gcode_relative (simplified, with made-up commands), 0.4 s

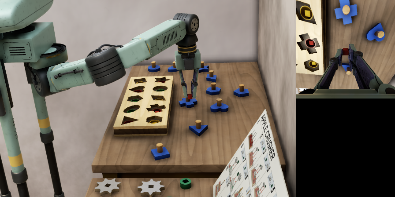R 695 74 97, 1 -1 -100, 98 18 1, 16. Base. Camera 830 -1421 751, -17 90 -41, 99 15 -8

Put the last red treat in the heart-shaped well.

G91 G1 X-76.6 Y54.9 Z-0.2 A0.1 B-0.3 C-3.5 S11.8
